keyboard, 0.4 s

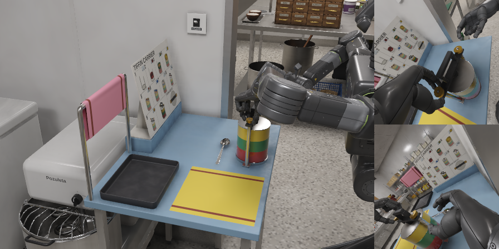R 316 654 1484, -40 21 -89, -91 0 41, 40, tips 15 20 124, 24 75 125, 6 74 125, -10 41 66, -21 39 59. L 222 623 1276, 0 100 0, 48 0 -88, 28, tips 15 -24 124, 24 -67 126, 6 -66 125, -10 -43 56, -22 -41 51. Base. Camera 1642, 0 45 89, 100 0 0

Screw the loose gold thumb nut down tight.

L> s1 q25 z2 thumb 0 -1 0 index 0 -2 0 middle 0 -1 0 ring 1 2 6 little 0 2 5
